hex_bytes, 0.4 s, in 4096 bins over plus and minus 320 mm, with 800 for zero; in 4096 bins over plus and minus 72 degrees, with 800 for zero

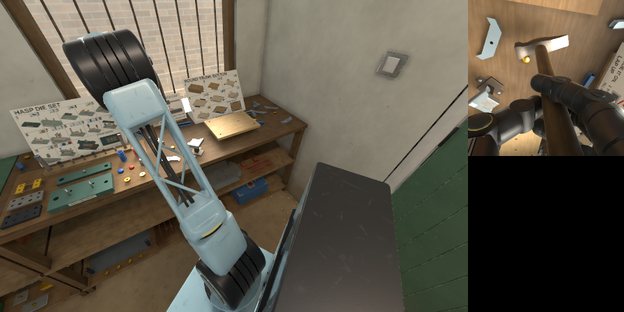R -427 457 810, 17 93 31, -58 -16 80, 7, tips 0 -12 173, 30 -9 172, 0 19 178, -30 -7 172. Base. Head -61 42. Camera 691, 0 67 74, 100 0 0

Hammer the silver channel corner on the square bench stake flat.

7EC8097D1800800800FFF800800800800800800800800800800800800800800800800800
